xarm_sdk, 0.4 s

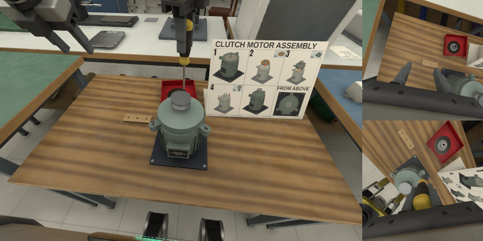R 481 38 334, 0 0 -100, 93 -36 0, 29. L 468 320 318, 40 2 -91, 3 -100 0, 56. Base. Head 6 51. Camera 116 8 489, 63 7 -78, 11 -99 0
right.set_servo_cartesian([480.9, 38.4, 334.0, -179.9, 0.0, 69.1])
right.set_gripper_position(224)
left.set_servo_cartesian([468.2, 319.8, 318.1, -179.8, -23.9, 1.6])
left.set_gripper_position(435)
base.move(0.0, 0.0, 0.0)
head.move(6.2, 50.9)

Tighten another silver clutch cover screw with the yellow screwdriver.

right.set_servo_cartesian([481.8, 38.3, 334.0, -179.9, -0.1, 123.2])
right.set_gripper_position(4)
left.set_servo_cartesian([468.2, 319.7, 318.1, -179.8, -23.9, 1.6])
base.move(-0.1, 0.0, 0.0)
